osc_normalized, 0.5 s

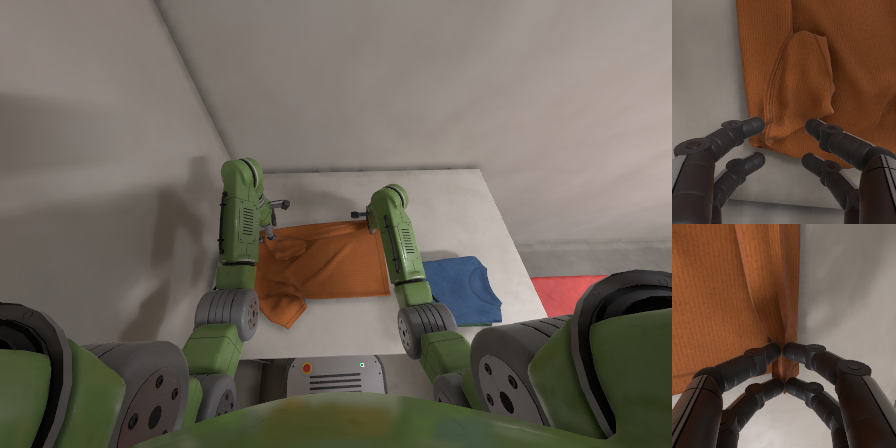R 568 -163 38, 36 -1 -93, 93 4 36, 0, tips 18 -9 145, 18 7 144, -18 8 144, -18 -8 144. L 515 195 96, 0 -1 -100, -100 -7 0, 35, tips 19 26 146, 18 -25 147, -18 -25 146, -18 25 146. Base. Head -3 58. Camera 102 -3 779, 53 -3 -85, -5 -100 0

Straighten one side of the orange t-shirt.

[-0.018, 0.001, 0.013, -0.001, -0.020, -0.004, 0.77, 0.000, -0.145, 0.061, 0.000, 0.196, 0.087, 0.000, 0.194, 0.095, 0.000, -0.192, 0.094, 0.002, 0.000, -0.001, 0.000, 0.000, 0.000, 0.44, 0.000, 0.000, 0.000, 0.000, 0.000, 0.000, 0.000, 0.000, 0.000, 0.000, 0.000, 0.000, 0.000, 0.000, 0.000, 0.000, 0.000]
